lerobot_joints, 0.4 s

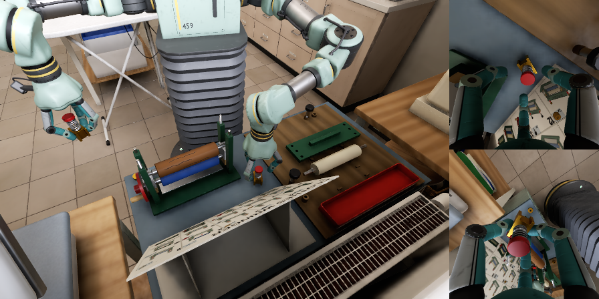R joints 98 58 -89 104 -125 119 52, 476 -331 979, 0 0 -100, -70 71 0, 20, tips 0 -28 146, 9 9 142, -8 9 142. L joints 79 27 -97 89 -128 93 116, 525 121 788, 1 0 -100, 19 98 0, 65, tips 0 42 146, 34 -21 146, -34 -21 146. Torso joints 331. Base. Camera 938 -23 1369, -66 7 -75, 13 99 -2
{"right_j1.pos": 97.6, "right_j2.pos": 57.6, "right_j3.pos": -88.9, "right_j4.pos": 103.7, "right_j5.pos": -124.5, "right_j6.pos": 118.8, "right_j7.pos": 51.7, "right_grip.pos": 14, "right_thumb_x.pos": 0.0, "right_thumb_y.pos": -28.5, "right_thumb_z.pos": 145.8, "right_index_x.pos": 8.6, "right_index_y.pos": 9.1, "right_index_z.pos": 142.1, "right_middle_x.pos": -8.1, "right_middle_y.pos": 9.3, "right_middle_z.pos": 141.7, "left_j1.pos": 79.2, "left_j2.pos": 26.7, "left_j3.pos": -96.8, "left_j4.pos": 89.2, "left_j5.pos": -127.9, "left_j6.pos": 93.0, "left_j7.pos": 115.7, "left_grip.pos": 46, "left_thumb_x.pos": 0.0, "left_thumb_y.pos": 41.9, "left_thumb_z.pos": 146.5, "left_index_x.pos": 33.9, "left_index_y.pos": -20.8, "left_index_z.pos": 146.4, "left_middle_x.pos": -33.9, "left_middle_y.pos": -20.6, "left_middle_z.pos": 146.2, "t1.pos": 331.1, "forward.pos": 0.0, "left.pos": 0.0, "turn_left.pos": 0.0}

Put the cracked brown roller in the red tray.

{"right_j1.pos": 97.7, "right_j2.pos": 57.6, "right_j3.pos": -89.0, "right_j4.pos": 103.8, "right_j5.pos": -124.6, "right_j6.pos": 118.8, "right_j7.pos": 51.7, "right_grip.pos": 3, "right_thumb_x.pos": 0.0, "right_thumb_y.pos": 2.3, "right_thumb_z.pos": 128.9, "right_index_x.pos": 11.7, "right_index_y.pos": -10.0, "right_index_z.pos": 137.8, "right_middle_x.pos": -11.0, "right_middle_y.pos": -10.8, "right_middle_z.pos": 136.6, "left_j1.pos": 93.6, "left_j2.pos": 25.7, "left_j3.pos": -96.7, "left_j4.pos": 93.4, "left_j5.pos": -119.2, "left_j6.pos": 102.1, "left_j7.pos": 97.0, "left_grip.pos": 47, "left_thumb_x.pos": 0.0, "left_thumb_y.pos": 42.0, "left_thumb_z.pos": 146.4, "left_index_x.pos": 34.8, "left_index_y.pos": -21.0, "left_index_z.pos": 146.8, "left_middle_x.pos": -34.7, "left_middle_y.pos": -20.8, "left_middle_z.pos": 146.5, "t1.pos": 331.2, "forward.pos": 0.0, "left.pos": 0.0, "turn_left.pos": 0.0}
